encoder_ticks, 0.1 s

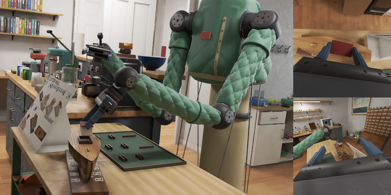R joints 12 -4 29 129 64 -84 129, 679 -310 395, 78 63 -7, 63 -76 15, 110. L joints 36 0 -18 78 21 -75 166, 987 9 175, 51 -35 -78, -55 -83 1, 65. Torso joints 902. Base. Camera 1767 903 466, -77 -62 -15, -64 76 9
2179,1998,2378,3518,2777,1096,3511,110,2462,2046,1846,2935,2285,1195,3936,65,902,0,0,2048

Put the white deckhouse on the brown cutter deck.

2179,1998,2378,3518,2777,1095,3512,110,2458,2036,1859,2935,2274,1192,3925,55,901,0,0,2048
